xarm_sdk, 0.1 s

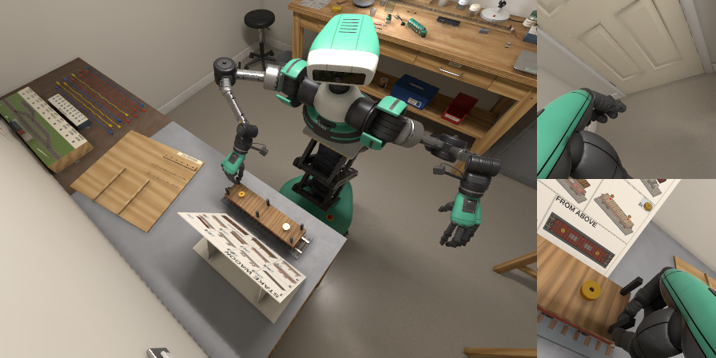R 504 -159 951, 3 2 -100, 100 -4 3, 0, tips 15 37 124, 16 56 125, 7 45 63, -10 43 56, -22 41 51. L 240 539 1029, 0 0 -100, -90 -43 1, 96, tips 15 12 123, 21 -106 124, 4 -106 125, -13 -107 122, -28 -104 102. Base. Camera 825 348 1826, -39 -39 -84, -65 76 -5
right.set_servo_cartesian([504.4, -158.6, 950.9, 178.1, -1.0, 87.8])
right.set_gripper_position(0)
right.move_thumb(15.2, 36.5, 123.8)
right.move_index(16.1, 55.5, 125.3)
right.move_middle(6.7, 45.2, 62.7)
right.move_ring(-10.1, 43.1, 55.7)
right.move_little(-21.7, 41.4, 51.1)
left.set_servo_cartesian([239.8, 539.1, 1029.0, 179.7, -0.1, -64.5])
left.set_gripper_position(850)
left.move_thumb(15.1, 12.0, 123.1)
left.move_index(21.1, -105.7, 124.2)
left.move_middle(4.0, -106.2, 125.3)
left.move_ring(-12.5, -106.9, 121.5)
left.move_little(-28.1, -104.4, 102.2)
base.move(0.0, 0.0, 0.0)

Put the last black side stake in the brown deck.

right.set_servo_cartesian([504.5, -158.6, 948.6, 178.1, -1.0, 87.8])
right.set_gripper_position(1)
right.move_thumb(16.0, 46.4, 120.5)
right.move_index(17.9, 45.5, 121.9)
right.move_middle(6.7, 45.2, 63.3)
right.move_ring(-10.2, 43.5, 55.4)
right.move_little(-21.0, 40.9, 51.4)
left.set_servo_cartesian([239.8, 539.3, 1028.9, 179.7, -0.1, -64.5])
base.move(0.1, -0.2, 0.0)
